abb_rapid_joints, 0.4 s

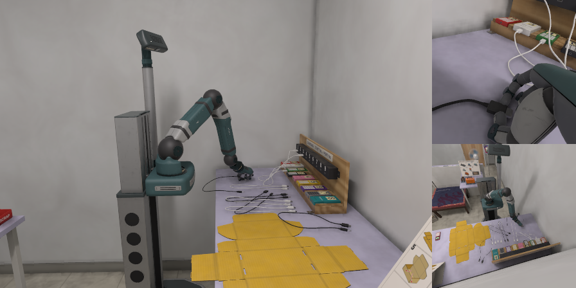R joints -45 46 120 -33 39, 428 415 -3, -8 46 -89, 97 25 4, 5, tips 19 33 106, 21 60 108, 6 45 62. Torso joints 590. Base. Camera 285 -1303 580, -2 98 -20, 100 1 -3
MoveAbsJ [-45.0,45.8,119.8,-32.7,39.1], vmax, fine, tool0;
g_MoveTo 4.6;
Set_thumb [18.7,32.6,106.1];
Set_index [21.3,59.7,108.1];
Set_middle [6.1,44.7,62.4];
Set_torso [589.8];
Set_base [0.0,0.0,0.0];

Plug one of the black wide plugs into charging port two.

MoveAbsJ [-46.1,43.6,114.7,-18.2,2.7], vmax, fine, tool0;
g_MoveTo 0.0;
Set_thumb [18.1,41.8,101.3];
Set_index [20.2,48.5,101.5];
Set_middle [6.1,44.5,63.0];
